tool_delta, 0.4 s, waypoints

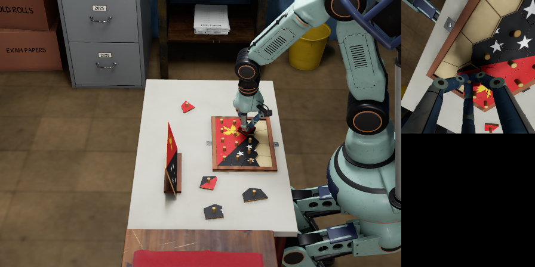R 171 1141 1354, 8 99 8, -99 9 -14, 4, tips 0 -7 146, 9 6 146, -9 6 146. Base. Camera 1178, 1 66 75, 100 -1 0

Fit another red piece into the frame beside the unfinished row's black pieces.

R501500506498501500496t500511494i483491489m516492491 B500500500
